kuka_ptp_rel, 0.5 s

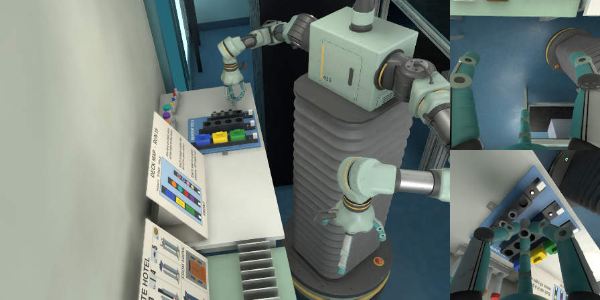R joints -43 55 44 133 114 -128 -14, 198 -479 133, 1 1 -100, 25 97 1, 15, tips 0 -17 146, 14 7 146, -13 7 146. L joints 83 65 -75 105 -133 124 -93, 454 381 271, 0 0 -100, 0 -100 0, 142, tips 0 82 147, 71 -41 147, -71 -41 147. Torso joints 511. Base. Camera 962 723 1136, -36 -64 -67, -81 57 -11

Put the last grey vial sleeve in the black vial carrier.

R: PTP_REL {A1 2.65, A2 -6.01, A3 -3.09, A4 -2.62, A5 -6.03, A6 -0.29, A7 -6.26}
R: GRIP(0.6)
R: SET_middle({middle_x -1.0, middle_y -1.4, middle_z -0.3})
L: PTP_REL {A1 0.08, A2 -0.05, A3 -0.03, A4 -0.06, A5 -0.01, A6 0.08, A7 -0.05}
